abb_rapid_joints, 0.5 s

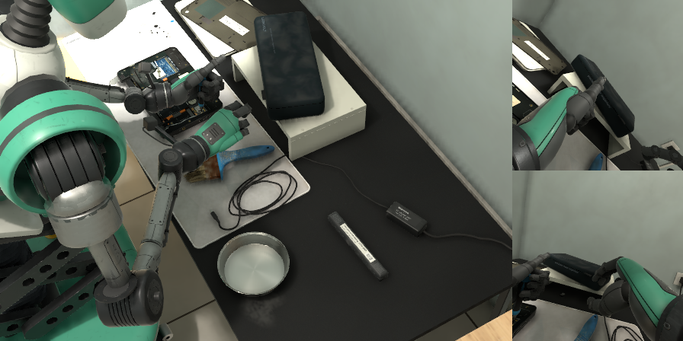R joints 29 23 -55 105 111 36 -69, 534 52 146, 57 48 -67, 79 -7 61, 32, tips 15 23 125, 24 70 125, 6 70 125, -10 40 66, -21 39 59. L joints 13 29 -24 94 51 21 59, 572 154 120, 63 -77 -9, -77 -64 3, 0, tips 67 -94 80, 23 -42 59, 5 -41 60, -12 -35 51, -29 -44 57. Torso joints 6. Camera 126 -988 1412, 24 56 -79, 88 -47 -6
T_ROB_R: MoveAbsJ [29.1,23.4,-55.2,105.3,111.1,36.2,-69.3], vmax, fine, tool0;
T_ROB_R: g_MoveTo 32.0;
T_ROB_R: Set_thumb [14.6,23.1,124.6];
T_ROB_R: Set_index [23.6,69.9,125.2];
T_ROB_R: Set_middle [5.9,70.4,124.8];
T_ROB_R: Set_ring [-9.7,40.5,65.9];
T_ROB_R: Set_little [-21.4,38.8,59.4];
T_ROB_L: MoveAbsJ [13.3,28.5,-23.5,93.9,51.3,21.0,59.0], vmax, fine, tool0;
T_ROB_L: g_MoveTo 0.0;
T_ROB_L: Set_thumb [67.3,-94.2,79.7];
T_ROB_L: Set_index [22.6,-42.0,59.4];
T_ROB_L: Set_middle [5.4,-40.7,59.7];
T_ROB_L: Set_ring [-11.8,-34.7,50.9];
T_ROB_L: Set_little [-29.1,-44.3,57.2];
Set_torso [6.2];

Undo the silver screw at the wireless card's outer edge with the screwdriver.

T_ROB_R: MoveAbsJ [29.2,23.3,-55.2,105.2,111.1,36.2,-69.3], vmax, fine, tool0;
T_ROB_R: g_MoveTo 31.6;
T_ROB_R: Set_thumb [15.0,22.9,123.9];
T_ROB_R: Set_index [23.5,69.5,125.5];
T_ROB_R: Set_little [-21.3,38.9,59.1];
T_ROB_L: MoveAbsJ [32.0,49.9,-50.6,88.3,37.4,31.9,90.7], vmax, fine, tool0;
T_ROB_L: Set_thumb [65.0,-95.7,79.5];
T_ROB_L: Set_index [22.7,-44.5,55.9];
T_ROB_L: Set_middle [5.2,-43.6,55.7];
T_ROB_L: Set_ring [-11.8,-37.7,48.5];
T_ROB_L: Set_little [-29.1,-44.6,56.9];
